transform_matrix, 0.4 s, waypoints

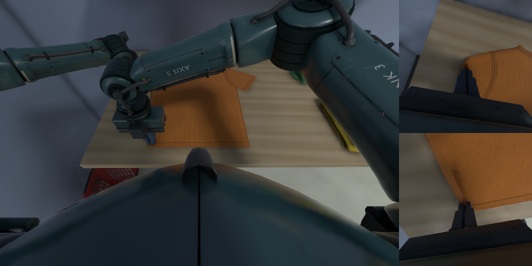R 344 142 794, 1 1 -100, 1 -100 -1, 4. L 653 222 797, 61 -1 -79, -2 -100 0, 4. Base. Head 0 55. Camera 100 0 1180, 57 0 -82, 0 -100 0
right matrix: 1.000 0.007 0.007 0.344 0.007 -1.000 0.007 0.142 0.007 -0.007 -1.000 0.794; gripper: 0.004
left matrix: 0.793 -0.015 0.609 0.653 -0.012 -1.000 -0.010 0.222 0.609 0.001 -0.793 0.797; gripper: 0.004
base: 0.000 0.000 0.000
head: -0.002 0.961

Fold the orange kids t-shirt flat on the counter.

right matrix: 1.000 0.008 0.006 0.345 0.008 -1.000 0.002 0.141 0.006 -0.002 -1.000 0.791; gripper: 0.000
left matrix: 0.798 -0.017 0.602 0.653 -0.013 -1.000 -0.011 0.219 0.602 0.001 -0.798 0.793; gripper: 0.005
